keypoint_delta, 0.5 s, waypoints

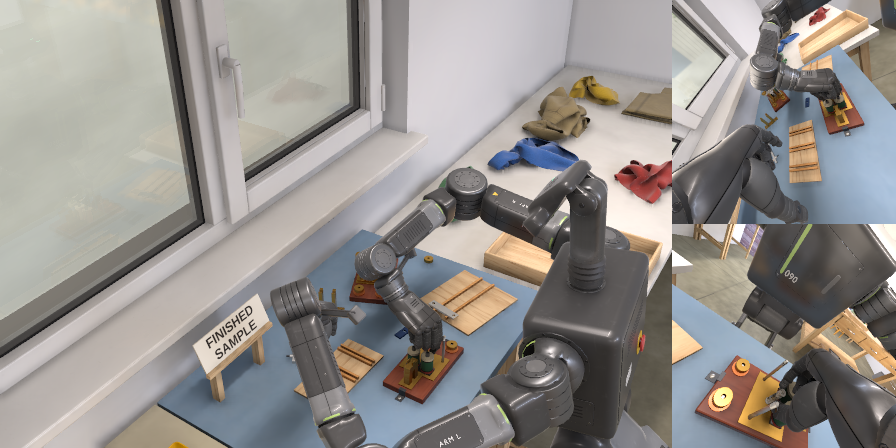R 155 1103 1201, 7 100 -5, 77 -9 -63, 9, tips 15 30 124, 15 65 126, 7 43 74, -10 40 66, -21 39 59. L -55 977 1067, 0 100 0, -25 0 -97, 63, tips 15 5 124, 15 -101 125, 6 -44 74, -10 -41 66, -21 -39 59. Base. Camera 1167, -2 54 84, 100 4 0

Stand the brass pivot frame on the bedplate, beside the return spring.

R501434509497500504503499496t500501500i499499500m500500500r500500500l500500500 L501519565509500535490500466t500475500i500524500m500500500r500500500l500500500 B500500500
